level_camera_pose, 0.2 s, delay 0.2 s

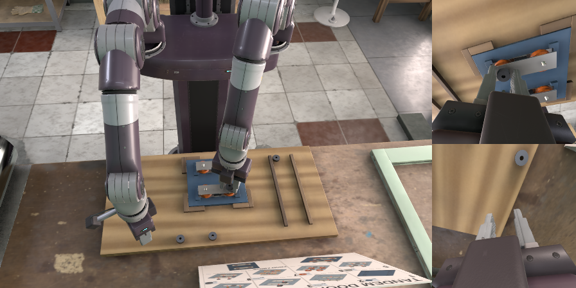R -162 812 352, 0 100 0, 56 0 -83, 35. L 63 836 508, 1 100 0, -93 1 37, 28. Base. Camera 899, 2 79 62, 100 -3 0
R459703338500600500556500417035 L516709377501600500407501537028 B500500500

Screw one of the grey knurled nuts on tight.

L516709377500600500416500446028
